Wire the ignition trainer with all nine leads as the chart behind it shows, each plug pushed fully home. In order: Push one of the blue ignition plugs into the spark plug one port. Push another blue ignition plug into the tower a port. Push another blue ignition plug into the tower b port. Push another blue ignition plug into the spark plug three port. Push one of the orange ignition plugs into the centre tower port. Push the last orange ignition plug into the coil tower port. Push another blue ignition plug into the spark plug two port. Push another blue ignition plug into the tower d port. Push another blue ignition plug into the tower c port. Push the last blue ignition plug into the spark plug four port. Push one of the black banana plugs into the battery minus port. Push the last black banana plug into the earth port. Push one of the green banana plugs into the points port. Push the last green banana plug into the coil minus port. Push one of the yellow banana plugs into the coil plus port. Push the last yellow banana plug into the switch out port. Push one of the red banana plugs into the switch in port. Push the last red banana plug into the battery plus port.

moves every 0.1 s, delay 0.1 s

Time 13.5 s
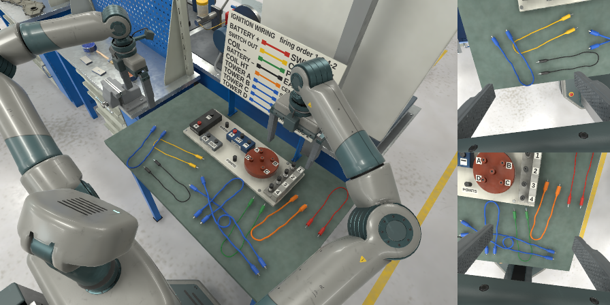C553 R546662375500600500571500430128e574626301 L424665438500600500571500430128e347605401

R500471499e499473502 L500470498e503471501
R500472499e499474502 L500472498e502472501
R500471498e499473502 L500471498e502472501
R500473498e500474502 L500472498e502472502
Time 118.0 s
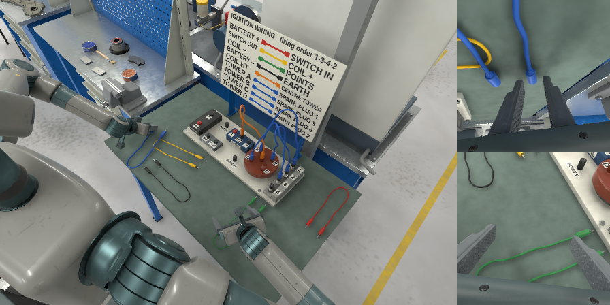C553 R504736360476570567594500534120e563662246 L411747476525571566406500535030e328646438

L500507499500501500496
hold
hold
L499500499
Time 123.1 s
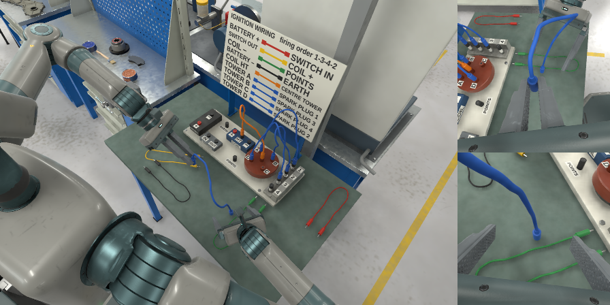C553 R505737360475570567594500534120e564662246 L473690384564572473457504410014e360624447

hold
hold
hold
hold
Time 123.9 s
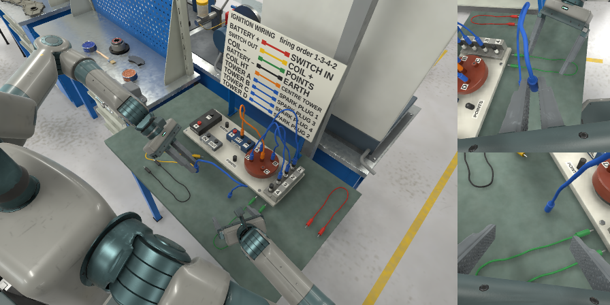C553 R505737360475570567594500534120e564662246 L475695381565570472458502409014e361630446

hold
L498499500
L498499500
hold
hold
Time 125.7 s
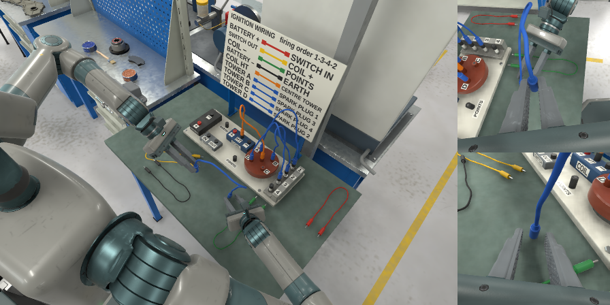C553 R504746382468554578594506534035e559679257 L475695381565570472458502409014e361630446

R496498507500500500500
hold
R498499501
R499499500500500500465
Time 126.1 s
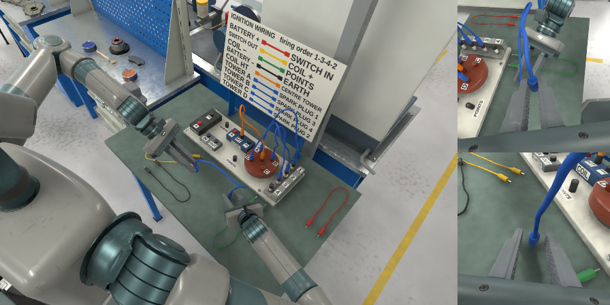C553 R503746385468554578594506534035e558681259 L474695381565570472458502409014e361630446

hold
hold
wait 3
L503498501500498500500
L509497504500496501500
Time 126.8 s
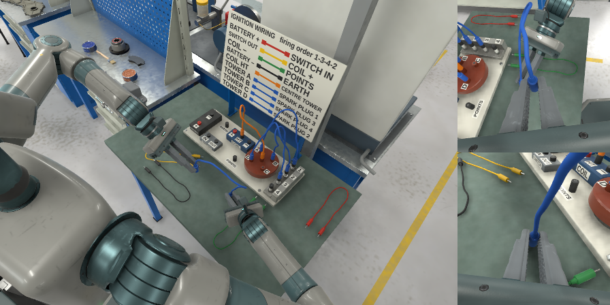C553 R503746385468554578594506534014e558681260 L474695381565570472458502409014e361630446

L521499510500491502500
R499498499 L534503517500487503500
R499493499 L545509521501482504500
R500486500 L552513524501479504500e553519494
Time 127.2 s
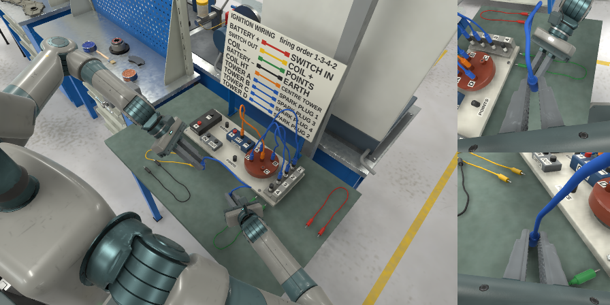C553 R503745385468554578594506534014e558681260 L482695385566572478467501405014e367632446

R506477500499501499500 L555516524501476503500e555522492
R513469501498502499500 L555517524501475501500e555527488
R524466502496504498500 L555517524502475500500
R535467503495506498500 L556517525502475499500
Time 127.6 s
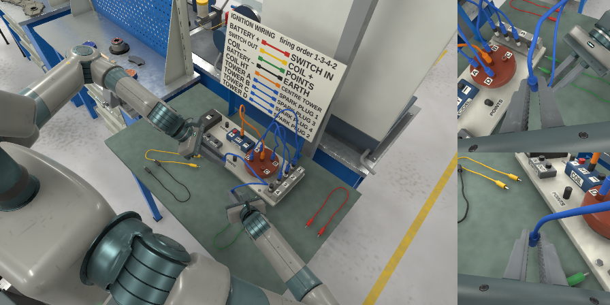C553 R506738385470555578594506533014e560677259 L500701393566575495492501400014e383638444

R542468504494507497500 L557517526502475498500
R547470505493508497500 L557518526501475497500
R549471505493509496500 L556518527501476496500e550529474
R550472505492509496500 L554518527502477494500e548528472
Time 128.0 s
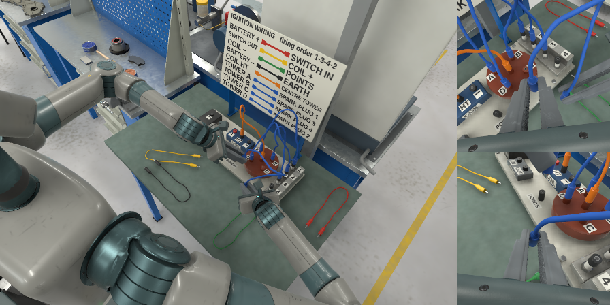C553 R519729387477561576597505525014e566666260 L518707401566574514518502402014e400647438

R550473505493509496500 L547520524502479494500
R549476505493509496500 L538524519502483495500
R543484504494508496500e507481506 L525529513501488496500
R534493503495507496500 L513532507
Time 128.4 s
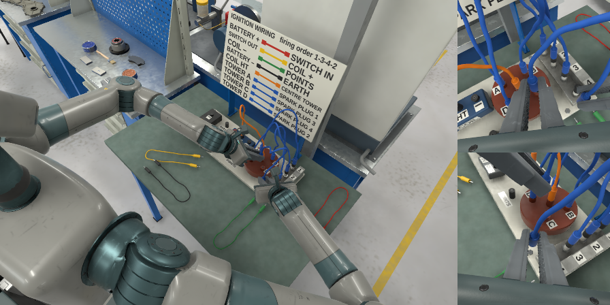C553 R537721388488568572599502514014e570656261 L535715409564570530540501409014e416658428

R522501502497505497500 L505528503
R511505501 L500521501
R504505500 L499513500
hold
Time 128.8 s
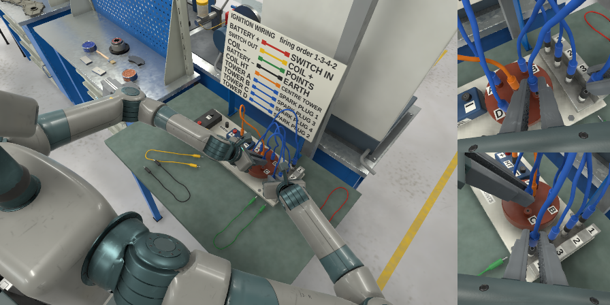C553 R543721389493571571600500510014e570654262 L536723410565570531543501410014e416663425

hold
R499500500
hold
hold
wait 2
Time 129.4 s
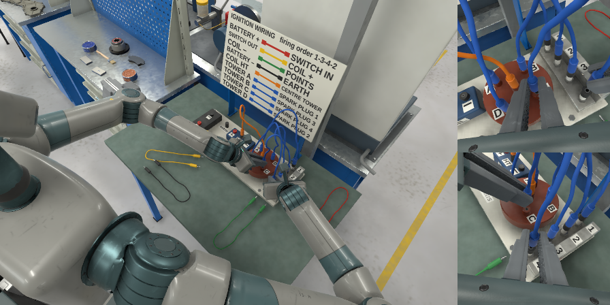C553 R543722389493571571600500510014e570655262 L536724410565570531543501410014e416664425

R498498500
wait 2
R498500500499500500500 L499500499
R498502500 L499501499
R498505500498500500500 L499503499
R498507500 L499505499
R498508500 L499507499
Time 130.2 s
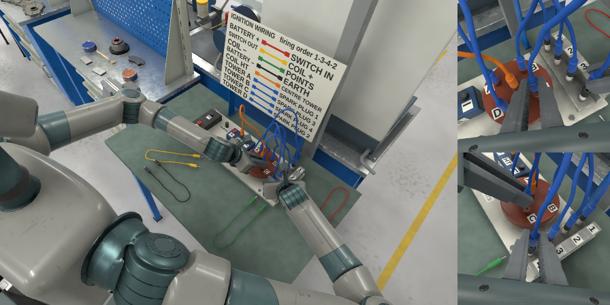C553 R543723389493571570600500510014e570655262 L536725409565570531543501410014e416665424

R498508500 L499508500
R498508499 L499508500e502503497
R499507499 L499506500e502502497
L499504499e502501498
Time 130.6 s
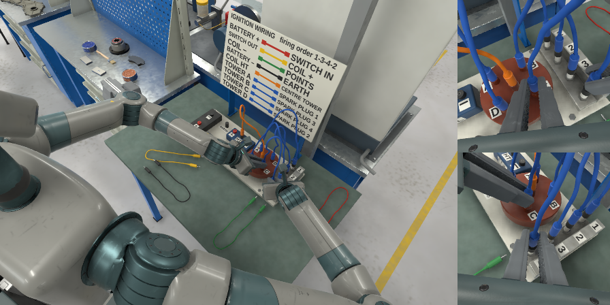C553 R543726389493572569600501510014e570657263 L537728410565569531543501410014e416667423

Le502501498
R498501500
hold
hold
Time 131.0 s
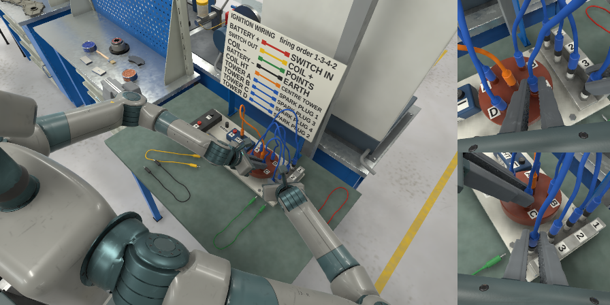C553 R543727389493572569600500510014e570657263 L537728409565569532543501410014e416667423

R498503500 L498504499
R498506500 L498507499
R498510500 L498510499
R498512500 L498513499
R498512500
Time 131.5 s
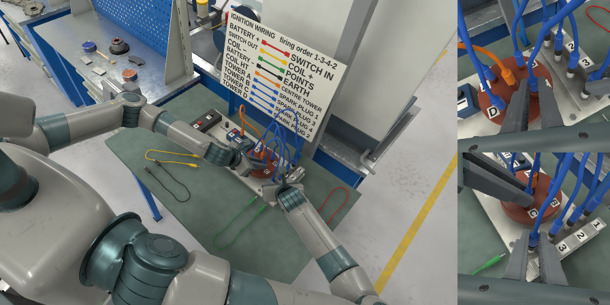C553 R543728389494571570600500509014e569658263 L537729409566568532543501410014e416668423

hold
R498505500 L498506499
R498503500 L498504500
R498500500 L498501500
R498497500 L498498500
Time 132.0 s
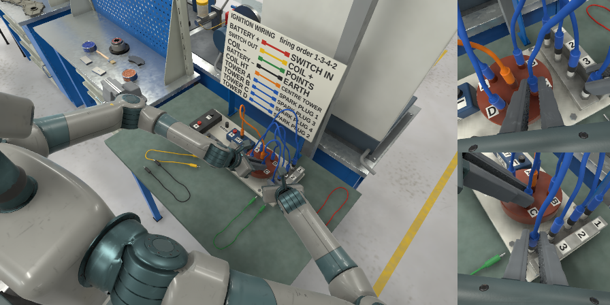C553 R543729389493571570600500509014e569658263 L537730409566568532543501410014e416669422

L498497499
hold
hold
hold
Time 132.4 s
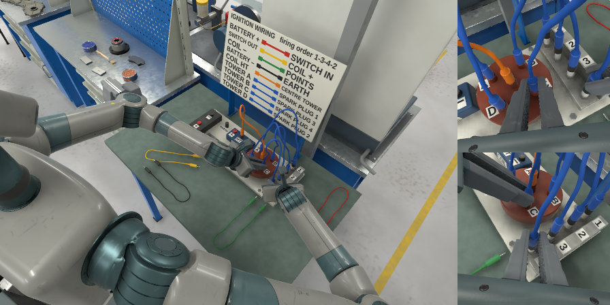C553 R543729389493572569600501510014e569658263 L537730409565569531543501410014e416668423

hold
R498497500500500500515 L498497499500500500514
R498497500500500500512 L498497499500500500512
R498498499
hold
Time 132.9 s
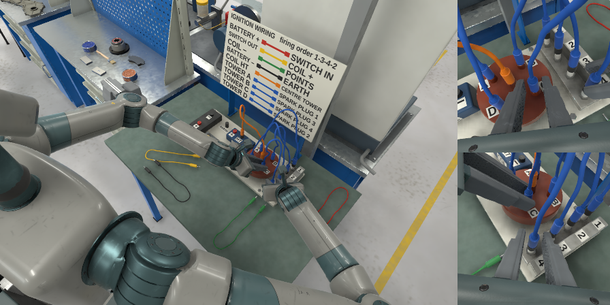C553 R543728390493572569600501510026e569658264 L537729409565569531543501410027e416668423

hold
L499500500
hold
hold
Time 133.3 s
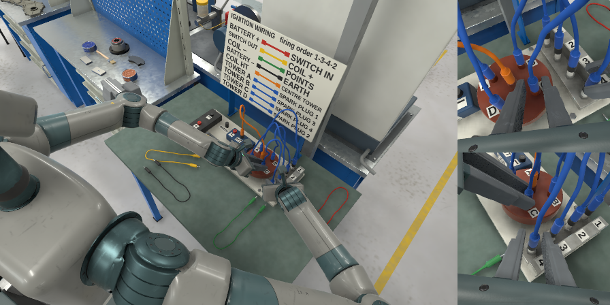C553 R543728389493572569600501510026e569658264 L537730409565570531543501410026e416668423

R499496496 L495496498
R500492492 L492492497501500499500
R501484484 L486484494e494492508
R500478477 L480478490501500500500
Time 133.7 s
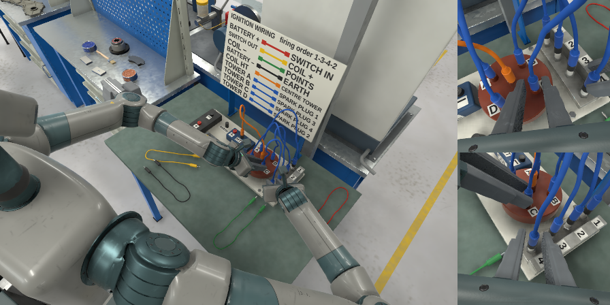C553 R544726387493572569600501509026e570656261 L535728409565569532543501410026e415667424

R498478468 L472476486502501504500
R493483461501499500500 L464478482504503509500
R480494464501497500500 L455487479507505515500
R464505473500494500524 L447497477510508521500e507472507
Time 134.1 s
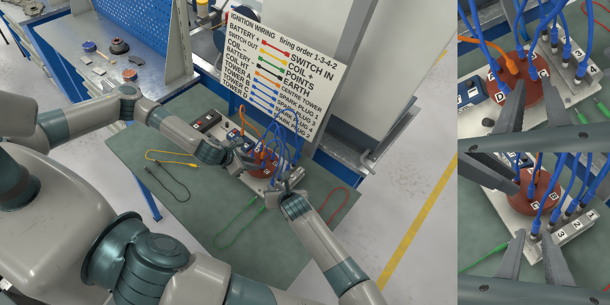C553 R543721378493572569600500510026e570650254 L527722405562571533541506409026e413663427

R445515488500491500500 L440505481511509526500e509468507
R432521501500489500540 L435509488512511529500
R425524507501488500540 L432511498511511530500
R422524507501488500540 L430511505510512530500
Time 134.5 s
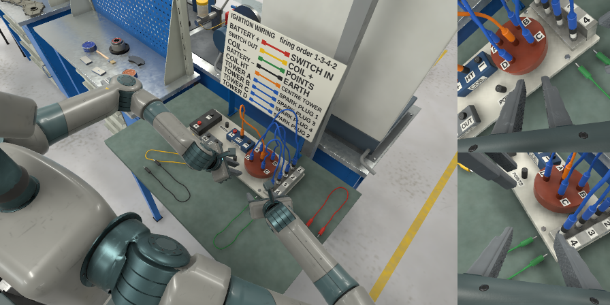C553 R523727375485572568598500521091e568656255 L506723399543582537525529407026e415652430

R423522501501489500529 L429511510509512531500
R427519495501490500500e487542522 L428510512509512531500e496474507
R440515491501492500500e488533516 L429510512508512531500e496476506
R455511491 L429510513506512531507e498478505
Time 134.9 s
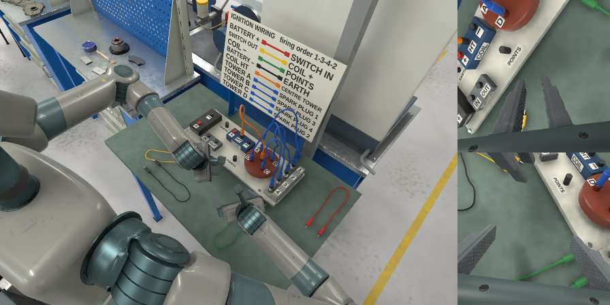C553 R503733375478571567595500531120e565668261 L487727402523588541504541409026e413647432

R473506494501497500500 L429511514505513532500
L429511514504513532516
R494500499500499500500 L428511514503513532500
L429511513502512532500
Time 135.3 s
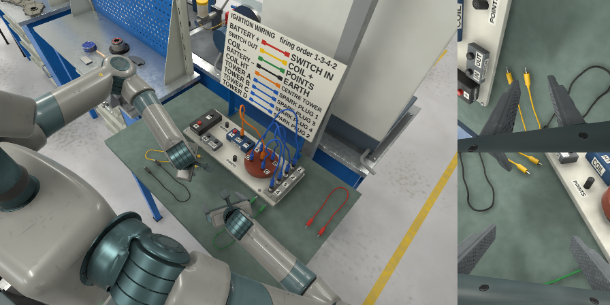C553 R494735373476570567594500534120e562674263 L465730407500589545476544413044e412640434

L429510513500512532500
L429510513499512532500e496496502
L429510514498512532500
L429510513498511532505
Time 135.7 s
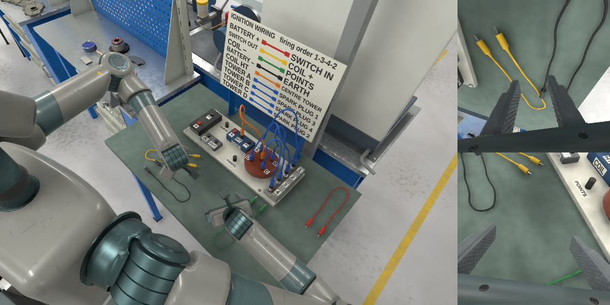C553 R494735373476571567594500535120e562674263 L440734412473584548448530420044e409638436

L431510513497510531500
L435509512497509529500
L447507509497507524497
L461504506497505518500
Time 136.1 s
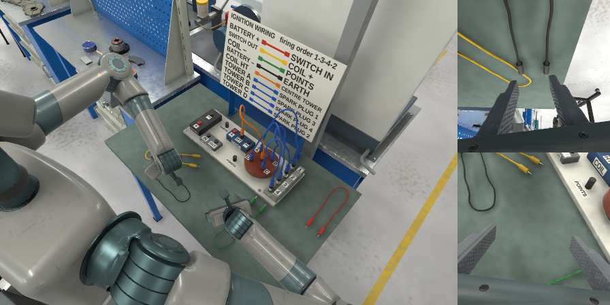C553 R494735373476571567594500535120e562674263 L420738416453573550434508425046e407641437

L477502503498503511500
hold
L495500501
hold
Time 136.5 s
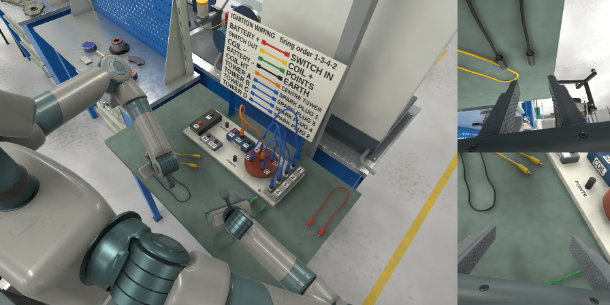C553 R494735373476571567594500535120e562674263 L415738417448569550432501427046e406642437

hold
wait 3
L499503499500500500494
L499506499500500500482
L499512498501500501500
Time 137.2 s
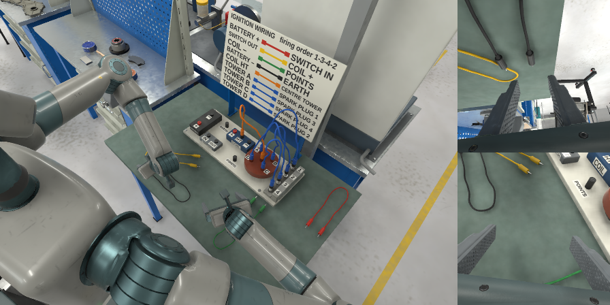C553 R494735373476571567594500535120e562674263 L414738417448569550432500427040e406642437

L500515498501500501497
L500519498
L500520499
L499519499
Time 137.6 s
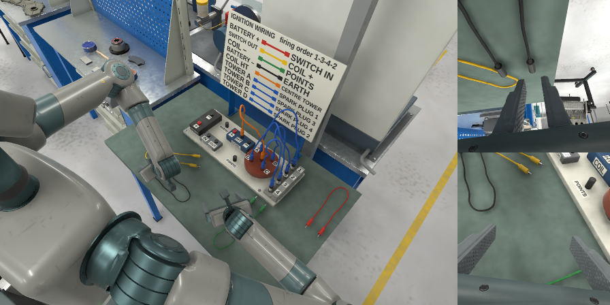C553 R494735373476571567594500535120e562674263 L415743417447568550432500427025e408646435

L499516500
L499512500
L499508500500500500500
L499504499
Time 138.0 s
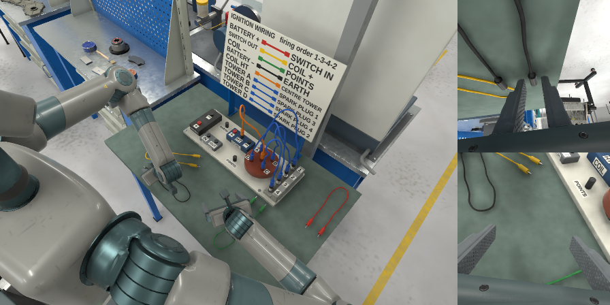C553 R494735373476571567594500535120e562674263 L415749417447568550432500427025e408650434

L499502499
hold
L498500499500500500475
hold
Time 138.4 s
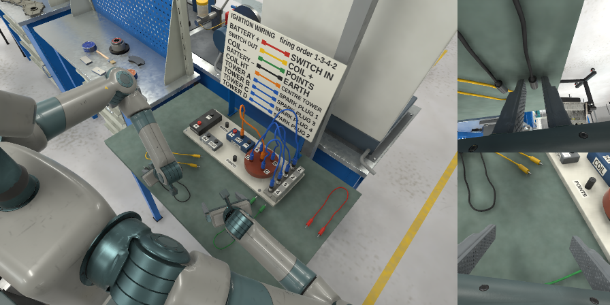C553 R494735373476571567594500535120e562674263 L415750417446568550432500427025e408651434

hold
hold
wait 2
L499493500
L499484501e500486504
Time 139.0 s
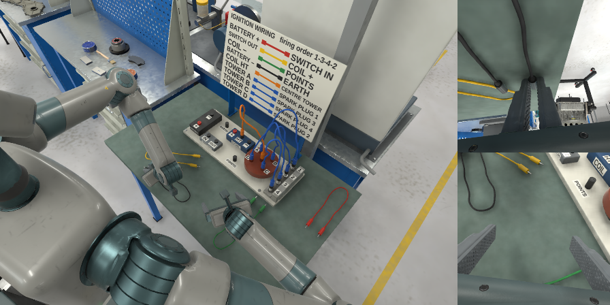C553 R494735373476571567594500535120e562674263 L415750417446568550432500427011e408651434

L503467505499500499500e498471508
R499499499 L507451509498500498500e492456513
L513434516496500496500e485439516
L518423523494500494500
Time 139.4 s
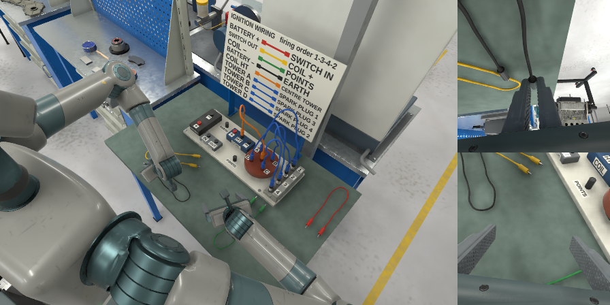C553 R494735373476571567594500535120e562674263 L416741418447569550432500427011e408644436

L522416529491500492500
L524413532489500490500
L522412531487501488500
L519412528485501487500
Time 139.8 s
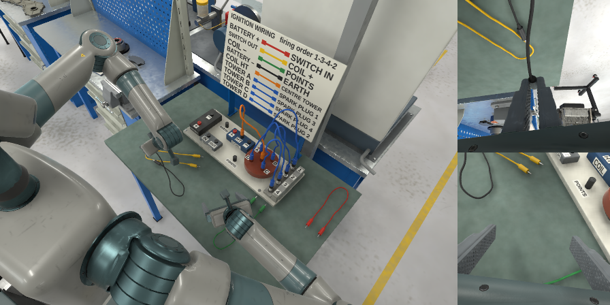C553 R494735373476571567594500535120e562674263 L423716426453577543431499427011e397620442

L513412521484501485500
L507412514484501485500e432448498
L503412508484501484500e433455494
L501412503484501485500e439461491
